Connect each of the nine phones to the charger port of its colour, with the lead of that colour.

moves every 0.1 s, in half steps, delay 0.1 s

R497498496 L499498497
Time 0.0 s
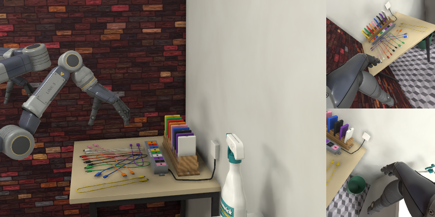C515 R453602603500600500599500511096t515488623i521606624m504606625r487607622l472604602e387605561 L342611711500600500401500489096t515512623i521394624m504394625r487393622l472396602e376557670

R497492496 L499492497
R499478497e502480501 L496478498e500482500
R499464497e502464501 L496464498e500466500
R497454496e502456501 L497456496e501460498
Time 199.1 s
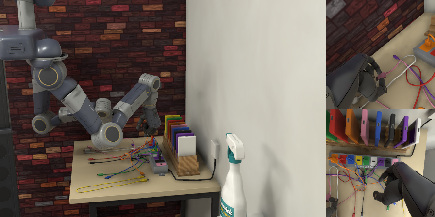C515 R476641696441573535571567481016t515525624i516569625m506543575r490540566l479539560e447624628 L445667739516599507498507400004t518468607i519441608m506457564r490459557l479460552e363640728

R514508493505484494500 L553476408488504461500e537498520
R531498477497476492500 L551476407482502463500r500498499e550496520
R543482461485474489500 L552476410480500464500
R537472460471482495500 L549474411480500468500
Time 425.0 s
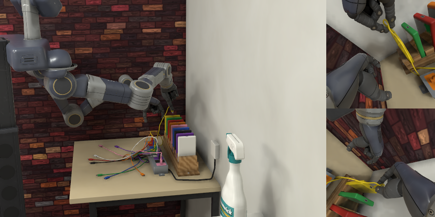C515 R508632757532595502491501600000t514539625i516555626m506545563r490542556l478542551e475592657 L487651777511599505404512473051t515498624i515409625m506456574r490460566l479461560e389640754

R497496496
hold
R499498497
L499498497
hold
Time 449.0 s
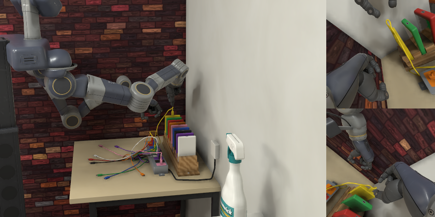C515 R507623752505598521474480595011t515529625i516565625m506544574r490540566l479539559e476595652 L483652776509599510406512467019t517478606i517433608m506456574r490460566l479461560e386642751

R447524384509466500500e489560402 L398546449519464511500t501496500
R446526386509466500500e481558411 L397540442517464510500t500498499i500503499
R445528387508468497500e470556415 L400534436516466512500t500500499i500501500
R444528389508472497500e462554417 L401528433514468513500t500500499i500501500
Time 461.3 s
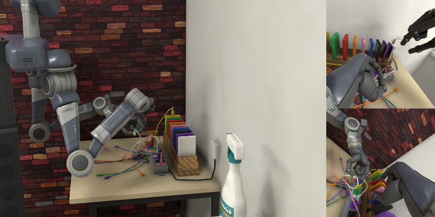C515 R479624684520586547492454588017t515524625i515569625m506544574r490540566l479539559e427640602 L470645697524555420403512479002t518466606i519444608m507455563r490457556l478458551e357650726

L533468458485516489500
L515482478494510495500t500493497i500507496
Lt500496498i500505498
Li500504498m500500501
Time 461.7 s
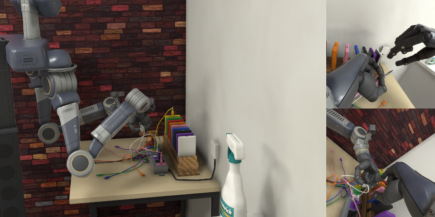C515 R480624684520586547492454588017t515524625i515569625m506544574r490540566l479539559e427640602 L477639689519547414402517488002t518466607i518443608m507455563r490457556l478458551e370649715

Lr500500501l500501501
Lm500500502
hold
R496510503504504500500
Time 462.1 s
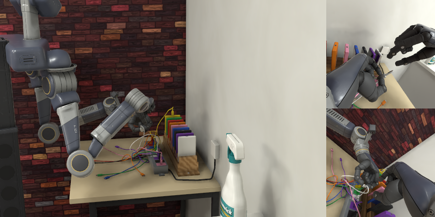C515 R479624684520586547492454588017t515524625i515569625m506544574r490540566l479539559e427640602 L477639689519547414402517488002t518466606i518443609m507455564r490457557l478459552e370649715

R496522505512508499500
R495528506516510499500 L497498501498500499500
R495528506516510499500
R496520505512508499500 L497500501
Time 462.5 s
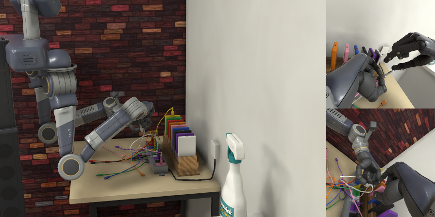C515 R479629685523581553497446584017t515524625i515569625m506544574r490540566l479539559e418646609 L477639689519546413402517487002t518466606i518443609m507455565r490457557l478459552e370649715

Le502498492
hold
R498500499
Rt500504500i500499500
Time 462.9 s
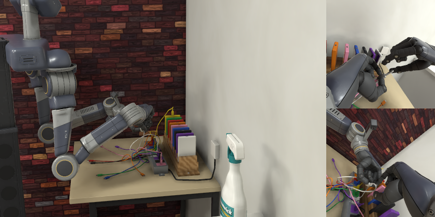C515 R479631685525579556499443582017t515524625i515569625m506544574r490540566l479539559e411648616 L477639689519546413402517487002t518466606i518443609m507455565r490457557l478459552e370649714

R489508508t500507500i500495500
R479520516
R477522516501500498500t500506500i500495500
R481514511t500505500i500495500
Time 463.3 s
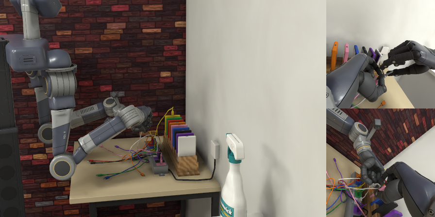C515 R477634687525579556499443582009t514530625i515565625m506544574r490540566l479539559e407649621 L477639689519546413402517487002t518466606i518443609m507455565r490457557l478459552e370649715

R488506506t500505500i500495500
Rt501505500i501495500
R497500501t501506500i501495500
Rt501506500i501495500
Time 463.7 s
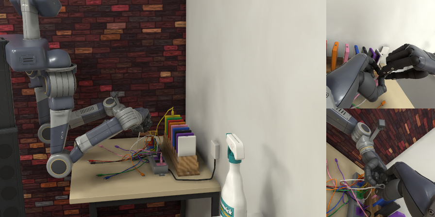C515 R475635688525579556499443582002t514535625i516560626m506544574r490540566l479539559e403650628 L477639689519546413402517487002t518466606i518443609m507455565r490457557l478459552e370649715

Rt500506499i500495500
Rt501508499i500499500
Rt501509499
Rt501507499i501496499
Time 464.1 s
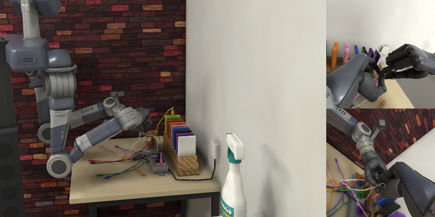C515 R475635688525579556499443582000t514538625i516558626m506544574r490540566l479539559e403650628 L477639689519546413402517487002t518466606i518443609m507455565r490457557l478459552e370649715

Rt501508497i501491498r500500499 Li501506497r500500501
Rt502512495i502486496m500500497r500500497l500500498 Lr499500500
Rt501510496i501489496m500500498r500500498 Lm500500499r500500499
Rt501500498i501498498l500500499 Lt500497499i501505497r500500499
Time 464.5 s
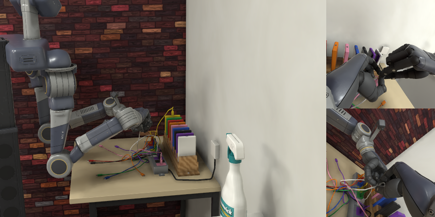C515 R475635688525579556499443582000t514539625i516557626m506544573r490540565l479539559e403650628 L477639689519546413402517487002t517466606i518443609m507455565r490458558l478459552e370649715

Rt500490499i499508499m500500502r500500502l500500501 Ll501500500
Rt500487500i499512500l500500502 Lm500500501r500500501
Rt501487500i499512500
Rt501493500
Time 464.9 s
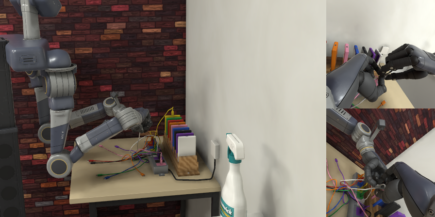C515 R475635688525579556499442582010t514529624i515565625m506544574r490540566l478539559e403650628 L477639689519546413402517488002t517466606i518443608m507455564r490458557l478459552e370649714

Ri500502500
Rt500501500
hold
R496498498
R501498498
R509494495
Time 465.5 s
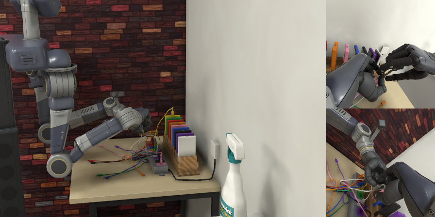C515 R475635688525579556499442582016t515525624i515569625m506544574r490540566l478539560e403650629 L477639689519546413402517487002t517466607i518443608m507455565r490458558l479459552e370649715

R515490492
R522488491
R519490493e536490444
R508494497e520494467
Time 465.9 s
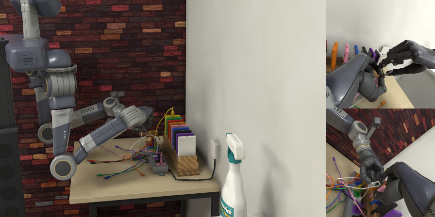C515 R479633687525579556499443582016t515526624i515569625m506544574r490540566l478539560e408649620 L477639689519546413402517487002t517466607i518443608m507455565r490458558l479459552e370649715

Re505498494
hold
hold
hold
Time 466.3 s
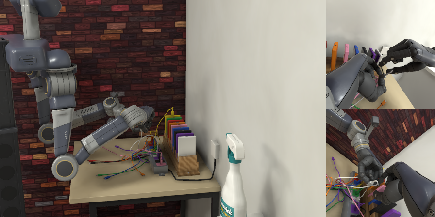C515 R480633687525579556499443582016t515526624i515569625m506544574r490540566l478539560e411648616 L477639689519546413402517487002t517466607i518443608m507455565r490458558l479459552e370649714

R496492503492500498500t500504500i500496500
R496486505484500497500t500505500i500495500
R495484506479500497500t500505500i500495500
R493486505481502498500t500503499i500497499
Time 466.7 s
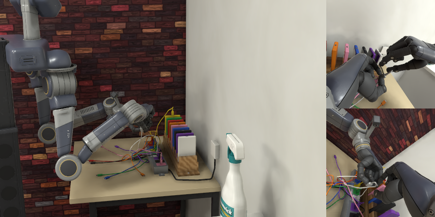C515 R480631687526583550498449586010t515529624i516565626m506544574r490540566l478539560e414647612 L477639689519546413402517487002t517466607i518443608m507455565r490458558l479459552e370649714

R482492505488502497500t500507498i500493498m500499498r500500498l501500498
R471502504496500498500t500502499i500497499m500499500r500500499l501500500
R464508505t500504499i500495499m500500499r500500499l500500499
R466508506t501507498i501493498m500500497r500500497l500500497
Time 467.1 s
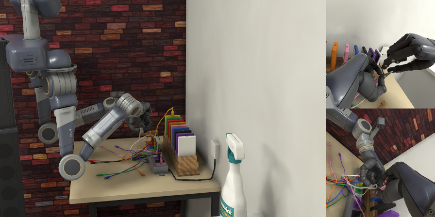C515 R476631688528586543498456590003t515534623i516560624m506543573r490540565l479539559e417646609 L477640689519546413402517487002t517466607i518443608m507455565r490458558l479459552e370649714

R478510505t501508498i501492498l500500497
R494514504m500500497r500500497 Lt501495497i501506497
R505514503t501492503i499508503m500500502r500500502l500500502 Lt501494497m500500499r500500499
R510512503t501490503i498510503r500501503l500500504 Lt502493496i501507496l500499499
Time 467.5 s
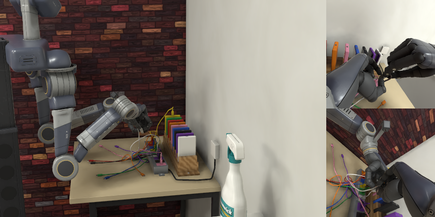C515 R473633688528586543498455589000t514539622i517554623m506543570r490540562l479539556e410649616 L476640689519546413402517487002t516466607i518443608m507455565r490458558l479459552e370649715

Rt501489503i498511503 Lt502493497i501508496m500500498r500499498
R500500500t502493502i500503501m500500502r500500502 Li501506497
Rt501500500m500500502 Lt501497499i501503499
Rt500503499i500498499 Lt501496499i501504499
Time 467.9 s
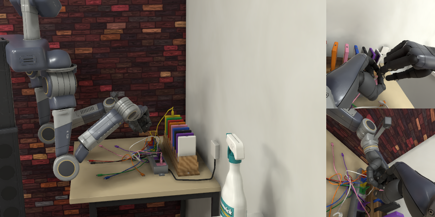C515 R474634689527586543498456590011t515528625i515564626m506543573r490541565l478539560e411648615 L477639689519546413402517487000t517461604i520449605m507455563r490457556l478458551e370649714

Lt500498502i500500502m499501511r500503510l501503509
Lt500498502
Lt500497501
Lt500499499i500502499m500500503l500500502
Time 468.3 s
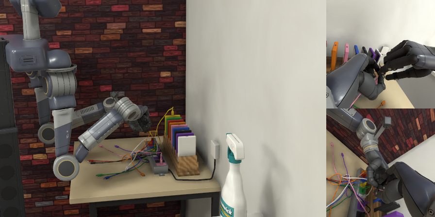C515 R474634689527586543498456590007t515531624i515562625m506543574r490540566l479539560e411648615 L477639689519546413402517487000t517460607i520448608m506457572r490460565l479461559e370649714

Lt500498498i500503498m500500499r500500498l500499498
Lm500500497r500500497l500500497
Lr500500497
Lt501498499m500500497r500500497l500500498
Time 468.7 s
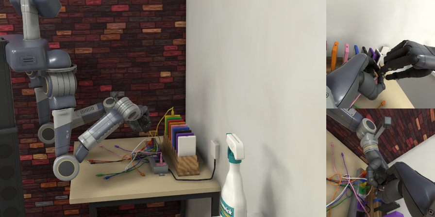C515 R474634689527586543498456590007t515531624i515562625m506543574r490540566l479539560e411648615 L477639689519546413402517487000t517460606i519449607m506456572r490460563l479461558e370649714

Lm500500497r500499498l500499498
hold
Lr500499499
hold
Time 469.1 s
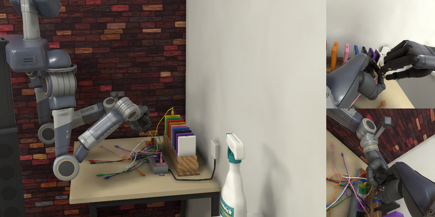C515 R474634689527586543498456590007t515531624i515562625m506543574r490540566l479539560e411648615 L477639689519546413402517487000t517460606i519449607m506456568r490459561l478460555e370649714

Rt500498500i500502500
R497494496 Lt500500499i500499499m500500501r500500501
R497486492t500499500 Lt500505500i499493500m500500502r500500502l500500502
R497470483 Lt500508501i499489501m500501504r500501505l500501504
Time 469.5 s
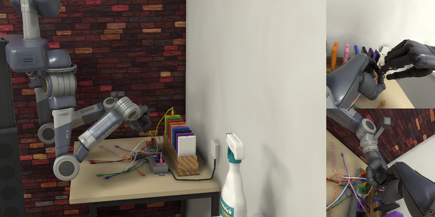C515 R474633688527586543498455589009t515529624i515563625m506544574r490540566l479539560e411648615 L477639689519546413402517487000t517461606i519448607m506456569r490459561l478460555e370649714

R499454475 Lt500508501i498490501m500501504
R505466471495502497500 L490504502507502499500i499494500
R516494470490504493500 L480514504515506496500t500502500m500499502
R532524471485508489500 L467532504529508494500i500499500
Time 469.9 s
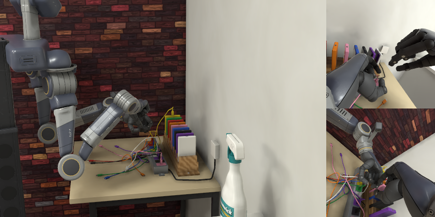C515 R476627682529587541498458591009t515529624i515564625m506544574r490540566l479539560e418645608 L475640690519549415402518489007t517469607i518437608m506457573r490460566l478461559e370649715

R547548471480510486500e492498494 L454552503544508492500
R556562471478510485500 L452560499554504490500
R558564472478510485500 L454558494559502488500
R546554478482508487500 L461554488559500488500
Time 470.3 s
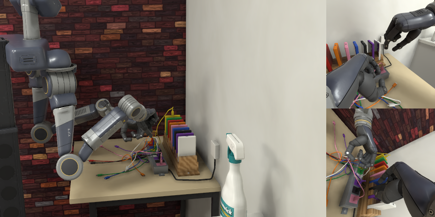C515 R487638675540588526501471596009t515529624i515564625m506544574r490540566l479539560e417645606 L467653690519574435403526501008t517469607i518437608m506456574r490460566l478461559e361650723

R535542483485506489500 L468552484559500488500
R519524489491504491500 L473552483559500488500
L477552483558502490500
R497498501 L483546485548502492500
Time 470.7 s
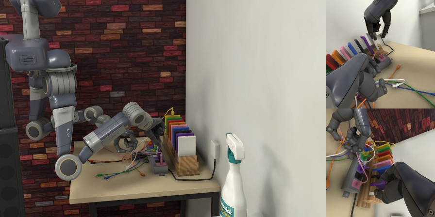C515 R494646672547587516503480598009t515529624i515564625m506544574r490540566l479539560e415646608 L461665688526592472406531514008t517469607i518437608m506456574r490460566l478461559e353650733

L490540489536502495500
L495526496519500498500
L498510499507500499500
R497500501
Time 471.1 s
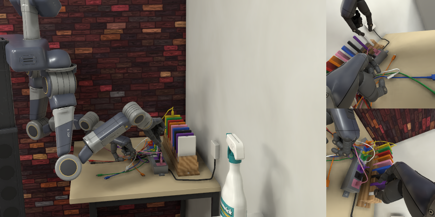C515 R494646672547587516503480598009t515529624i515564625m506544574r490540566l479539560e415646608 L459672687529595493407530521008t517469607i518437608m506456574r490460566l478461559e354650735

L497498501
L497498501
L497508496500498500500
L495522491499496502500
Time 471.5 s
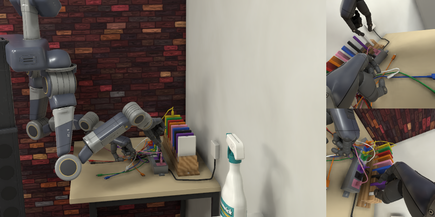C515 R494646672547587516503480598009t515529624i515564625m506544574r490540566l479539560e415646608 L459673687529595493407530522008t517469607i518437608m506456574r490460566l478461559e354650735

L496524489
L498520490
L499516493
L503516495
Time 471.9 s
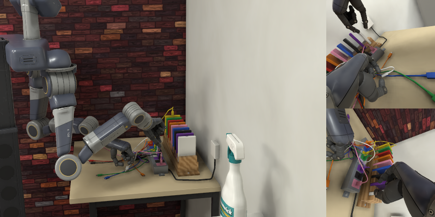C515 R494646672547587516503480598009t515529624i515564625m506544574r490540566l479539560e415646608 L459678685528596494406529520008t517469607i518437608m506456574r490460566l478461559e354650735

L504512497i500501500
L504508500
L502504501
L500502500
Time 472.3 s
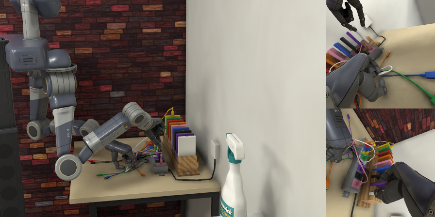C515 R494646672547587516503480598009t515529624i515564625m506544574r490540566l479539560e415646608 L460680684528596494406529520008t517469607i518437608m506456574r490460566l478461559e354650734

hold
hold
hold
Lt500499500
